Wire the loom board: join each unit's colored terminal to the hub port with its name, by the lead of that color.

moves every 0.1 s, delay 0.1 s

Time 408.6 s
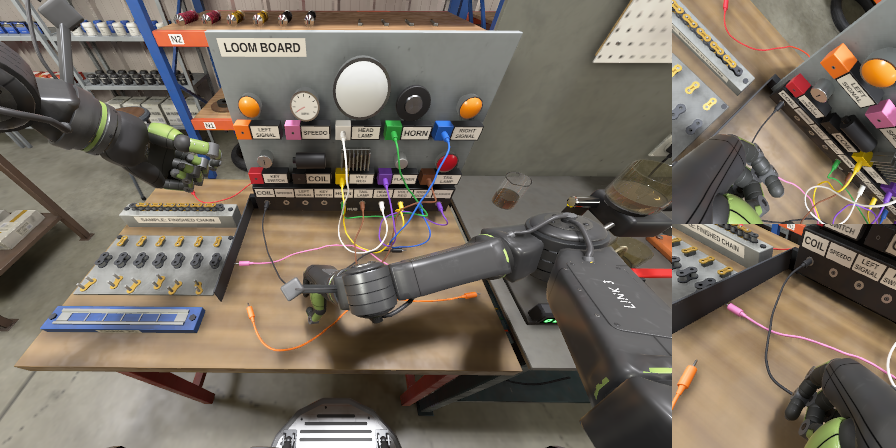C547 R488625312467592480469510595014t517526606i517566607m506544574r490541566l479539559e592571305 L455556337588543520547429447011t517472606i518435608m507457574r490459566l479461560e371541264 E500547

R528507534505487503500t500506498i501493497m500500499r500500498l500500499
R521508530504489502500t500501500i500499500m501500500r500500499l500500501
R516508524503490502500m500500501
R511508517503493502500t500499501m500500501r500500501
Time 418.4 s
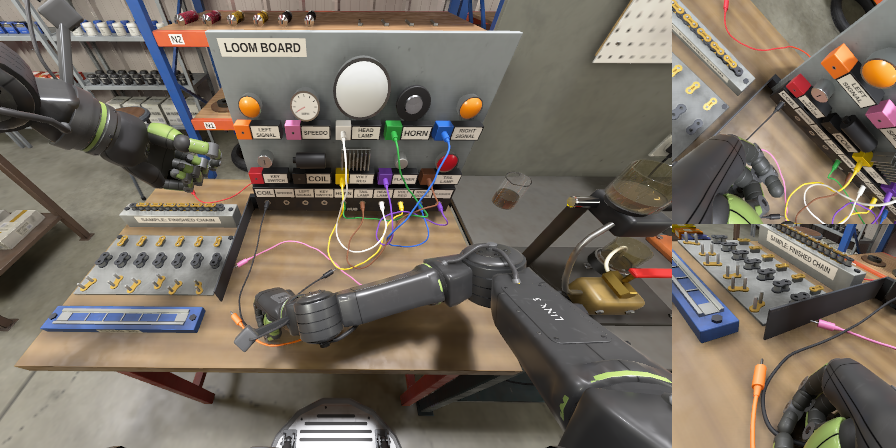C547 R459637300467592479448500585000t518538605i519551607m506544565r490542557l478541552e563590307 L455556337588543520547429447011t517472606i518435608m507457574r490459566l479461560e371541264 E500547

R492500490
R495500493
hold
hold
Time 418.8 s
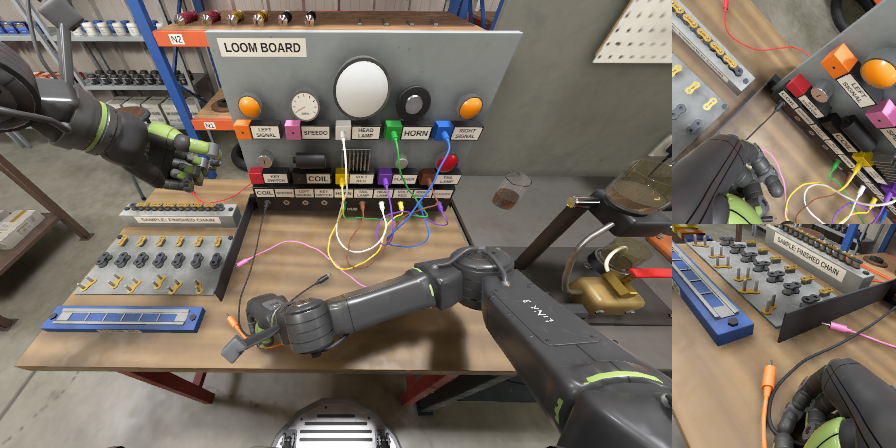C547 R456637297467592480448500585000t518538606i519551607m506544565r490542557l478541552e560592306 L455556337588543520547429447011t517472606i518435608m507457574r490459566l479461560e371541264 E500547

hold
hold
Rt500499500i500502499m500500502r500500502l501499502
R501499499t500494501i499510500m500500504r500498506l501498503
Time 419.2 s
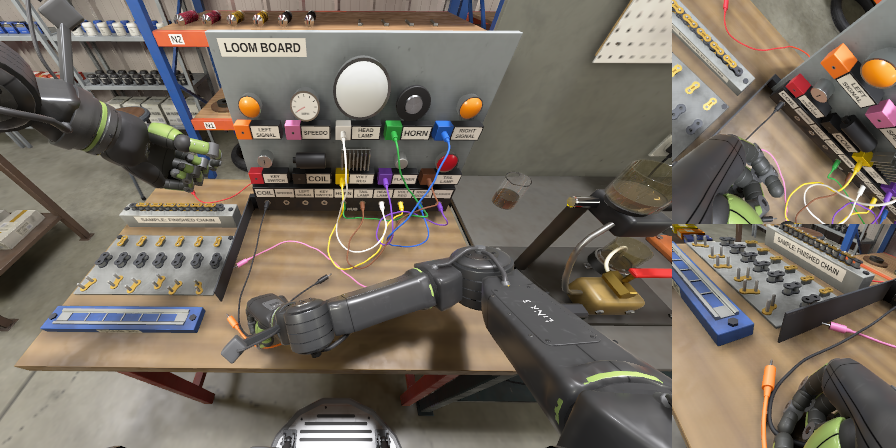C547 R456637297467592479448500585000t518538605i519552607m506544565r490542558l478541552e560592306 L455556337588543520547429447011t517472606i518435608m507457574r490459566l479461560e371541264 E500547

Rt499492501i498513501m500500504r500499505l500499504
Rt499491501i498511501m500498505l500499503
Rt499492502m500500506r500500502
Rt500494501i500503500m500500505r500500502l501500502
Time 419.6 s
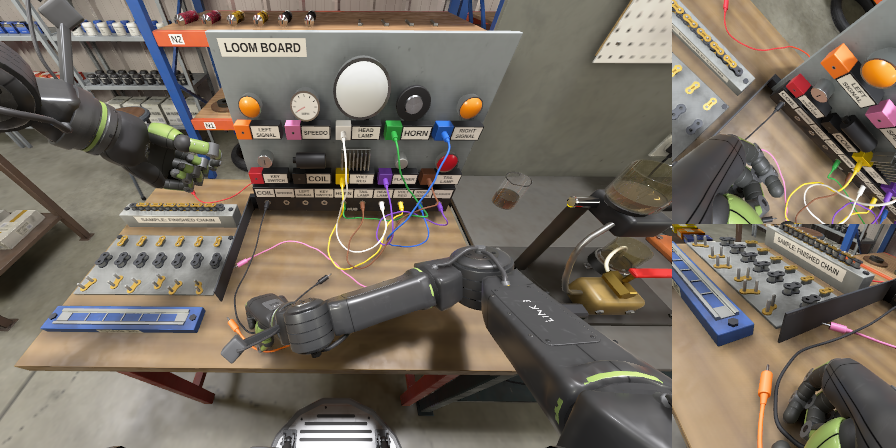C547 R456637297467592479448500585009t518530606i517565608m506543572r490541563l478539556e560591306 L455556337588543520547429447011t517472606i518435608m507457574r490459566l479461560e371541264 E500547

Rt500495501r500500502
Rr500500502l500500502
Ri500499500l500500502
R501498499t499498501
